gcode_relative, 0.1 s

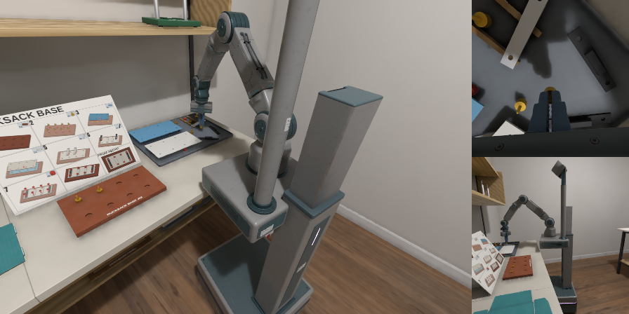R 589 -14 60, 1 1 -100, -57 -82 -1, 3. Base. Camera -375 513 593, 64 -53 -56, -59 -80 8

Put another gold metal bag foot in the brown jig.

G91 G1 X-10.3 Y20.9 Z7.6 A0.0 B0.0 C0.0 S0.0
